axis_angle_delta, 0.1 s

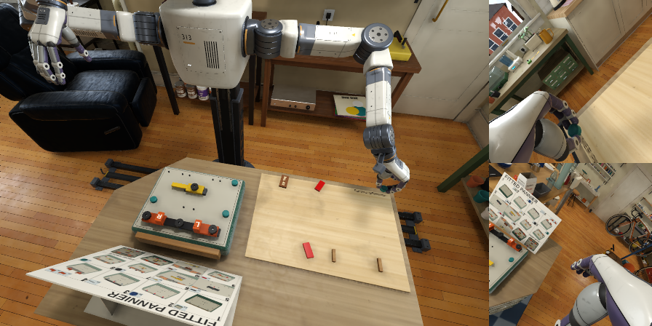R 408 -265 450, 0 0 -100, 100 0 0, 96, tips 15 -12 123, 21 106 124, 4 106 125, -13 107 122, -28 104 102. L 361 708 84, 0 0 -100, -21 -98 0, 15, tips 15 -31 124, 24 -61 125, 6 -61 125, -10 -41 57, -21 -40 51. Base. Camera 889 315 772, -61 -13 -78, -21 98 -1

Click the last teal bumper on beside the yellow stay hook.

right position: -0.1 0.0 0.0
left position: 0.4 -4.1 3.4; rotation: 0.00 0.00 -1.00 3.8; gripper: 0.0; thumb: 0.2 -1.5 -0.5; index: -0.1 0.7 -0.3; middle: 0.0 0.6 -0.3; ring: -0.1 -0.1 -0.1; little: 0.0 0.0 0.0
base: 0.0 0.0 0.0
